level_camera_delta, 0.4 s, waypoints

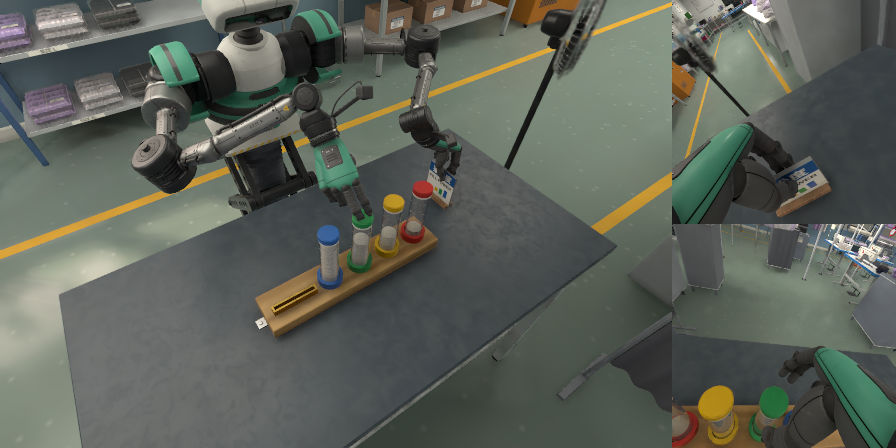R 48 535 534, 36 93 7, 17 1 -99, 63, tips 15 8 124, 24 86 125, 6 86 125, -10 41 64, -22 39 57. L 309 688 781, 11 98 -17, -85 0 -53, 5, tips 15 -33 125, 24 -53 126, 7 -53 126, -10 -40 66, -21 -39 59. Base. Camera 786, 0 75 66, 100 0 0

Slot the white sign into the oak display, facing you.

R410501462500517502501t500500500i500500500m500501500r500500502l501500502 L451471486500515496495t502477492i498507497m499512495r500500497l501500497 B500500500
